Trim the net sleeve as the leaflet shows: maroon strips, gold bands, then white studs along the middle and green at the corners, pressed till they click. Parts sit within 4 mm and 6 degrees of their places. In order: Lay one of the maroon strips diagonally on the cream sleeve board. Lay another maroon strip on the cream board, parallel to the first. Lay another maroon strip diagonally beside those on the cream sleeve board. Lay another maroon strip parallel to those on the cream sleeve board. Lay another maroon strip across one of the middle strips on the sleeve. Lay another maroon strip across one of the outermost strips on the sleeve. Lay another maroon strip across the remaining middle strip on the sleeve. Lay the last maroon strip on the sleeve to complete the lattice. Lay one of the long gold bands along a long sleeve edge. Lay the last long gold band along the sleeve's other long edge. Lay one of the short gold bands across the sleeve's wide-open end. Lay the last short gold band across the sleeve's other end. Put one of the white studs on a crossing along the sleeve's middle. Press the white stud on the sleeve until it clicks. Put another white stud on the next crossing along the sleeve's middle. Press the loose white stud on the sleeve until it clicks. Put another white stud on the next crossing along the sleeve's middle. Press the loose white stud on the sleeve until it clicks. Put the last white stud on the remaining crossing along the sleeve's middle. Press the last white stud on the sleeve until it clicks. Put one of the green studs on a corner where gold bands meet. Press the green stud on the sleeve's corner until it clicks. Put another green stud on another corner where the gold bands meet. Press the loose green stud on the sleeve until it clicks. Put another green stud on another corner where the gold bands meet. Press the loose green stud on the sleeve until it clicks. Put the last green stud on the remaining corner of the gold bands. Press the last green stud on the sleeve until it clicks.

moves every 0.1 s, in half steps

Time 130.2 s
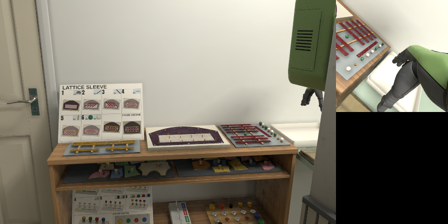C516 R668591588499600500469500595096t515488623i521606624m504606625r487607622e704482535

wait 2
Ri501500500r500489501
Ri502500500m501500500r500458494
Rm502500500r502436467
Rm502500500r503448447
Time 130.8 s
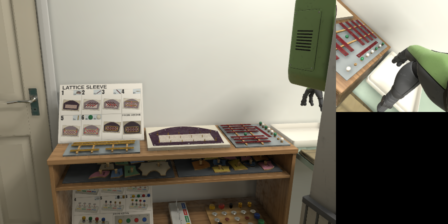C516 R668591588499600500469500595096t515488623i523605624m505606625r488564614e704482535

Ri501500500r502477457
Rr501496478
Rr500499493
Rt500501500i500499500m500499500r500500495
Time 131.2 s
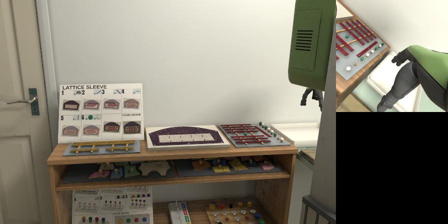C516 R668591588499600500469500595096t515488623i524605624m506606625r490539570e704482535

R509506492501504501500t500509501i500488501m500491500r500501496
R524514479505512503500t500511501i500485501m500488500
R539524463508520503500t500515501i500487500m500488500
R548534449510528505500t500512500i500489500m500488500
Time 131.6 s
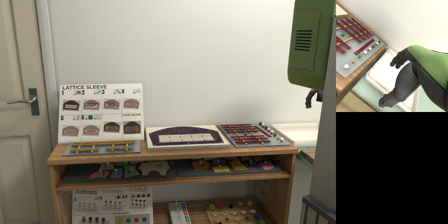C516 R672593584498600503477496597079t515499624i524591625m506595625r490540566e711487529

R546540438508532506500t500513500i500488500m500488500
R538542431507532505500t500513500i500487500m500488500
R527542428503532503500t500513500i500488500m500488500
R517542426500532503500t500511500i500488500m500488500
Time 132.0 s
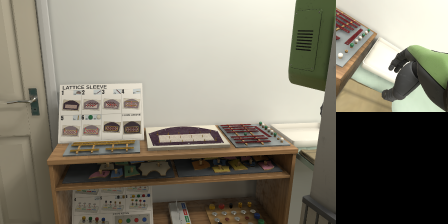C516 R680602571495600509500491600048t515515624i524576625m506580625r490540566e725505509

R512540426499532501500t500509500i500490500m500488500
R512538426497534497500t500509500i500495500m500493500
R511530437495530494500t500503500i500497500m500495500
R509520452495522491500t500503500m500496500
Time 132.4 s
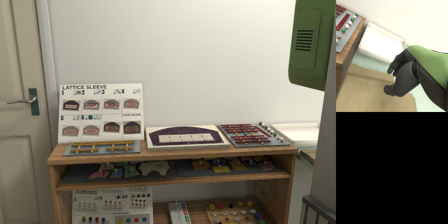C516 R683610556498600508523493597028t515525624i524567625m506569625r490540566e727524488

R506510473495512494500t500503499i500497499m500497499
R502504490t501512497i499494498m500494498r500500498
Rt500504499i500498499m500498499r500500499
R501500499t501508498i500497499m500496499r500500498
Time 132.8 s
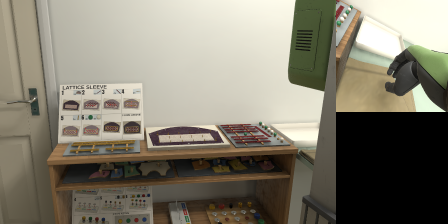C516 R684611553501600506528494596015t516533623i523562624m506564624r490540565e727528484

Rt499495501i501504501m500503501r500500501
R499500499
Rt499494502 B500500503
Ri500501501r500500501 B500500510
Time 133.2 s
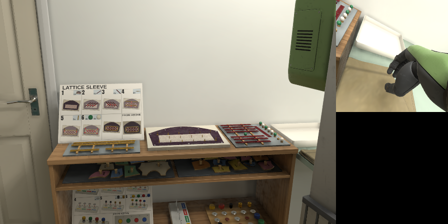C516 R684611553501600506527494596023t515528624i524566625m506566625r490540566e727528485

B500500520
B500500531
B500500542
R497500503 B500500551
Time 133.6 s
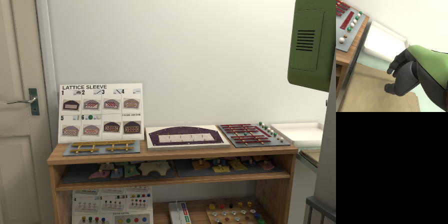C516 R675611558501600506520494598024t515527624i524566626m506566625r490540566e723528494

B501500558
B501500565
B500500571
R497500500500500500500 B500500577
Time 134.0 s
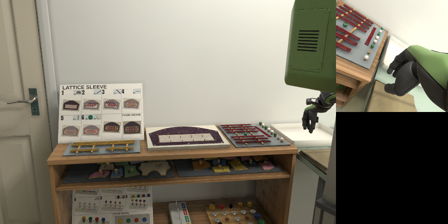C516 R653611568500600506501494600024t515527624i524566626m506566625r490540566e712528513

B500500580
B501500583
B500500584
B501500584
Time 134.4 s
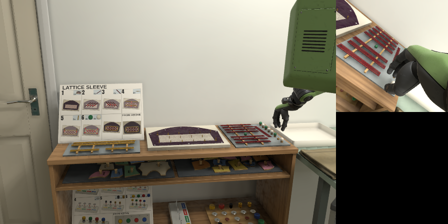C516 R622611575498600506477494597024t515527624i524566626m506566625r490540566e693529535

B500500581
B501500579
B500500575
B500500569
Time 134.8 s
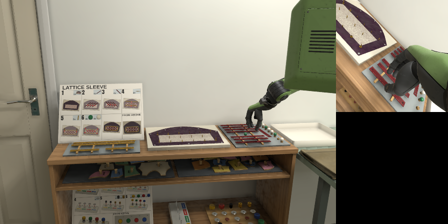C516 R592611574497600505456494589024t515527624i524566626m506566625r490540566e671529552

B500500562
B501500554
B501500546
B500500537
